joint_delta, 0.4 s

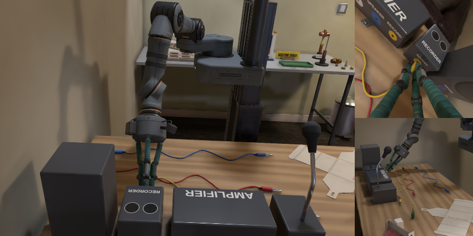R joints -33 -40 67 92 -27 -26 114, 306 655 60, -1 67 -75, -1 75 67, 16. Torso joints 788. Base. Camera 233 1310 588, -1 -91 -43, -100 -1 5

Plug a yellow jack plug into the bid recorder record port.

R488509516464501493504484 B500500500
